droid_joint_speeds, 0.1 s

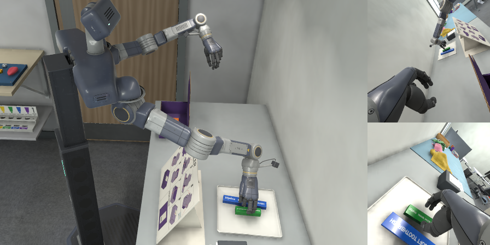R joints 48 76 -115 46 66 -84 130, 487 -525 856, 0 0 -100, -51 -86 0, 36, tips 15 22 124, 24 72 125, 6 72 125, -10 40 66, -22 39 60. L joints 18 89 -49 28 99 -94 -79, 654 132 1165, 10 -17 -98, -1 98 -17, 29, tips 15 -25 124, 24 -69 125, 7 -69 125, -10 -40 66, -22 -40 59. Torso joints 652. Base. Camera -231 -1244 2001, 38 71 -60, 90 -44 4

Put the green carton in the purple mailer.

[-0.10, -0.19, 0.00, -0.26, -0.07, 0.14, -0.03, 0.63, 0.000, 0.000, 0.000, 0.000, 0.000, 0.000, 0.000, 0.000, 0.000, 0.000, 0.000, 0.000, 0.000, 0.000, 0.000, 0.00, 0.00, 0.00, 0.01, 0.00, 0.00, 0.00, 0.70, 0.000, 0.000, 0.000, 0.000, 0.000, 0.000, 0.000, 0.000, 0.000, 0.000, 0.000, 0.000, 0.000, 0.000, 0.000, 0.000, 0.000, 0.000, 0.00]
